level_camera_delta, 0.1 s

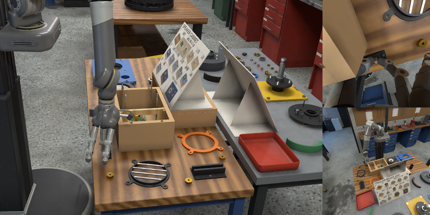R -171 854 1275, -1 100 -5, -17 -5 -98, 7, tips 0 -17 176, 30 125 157, 0 13 179, -30 124 157. Base. Camera 1694, 2 47 88, 100 -5 0

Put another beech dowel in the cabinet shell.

R500500500500500500493t500509495i500493506m500484492r500493506 B500500500
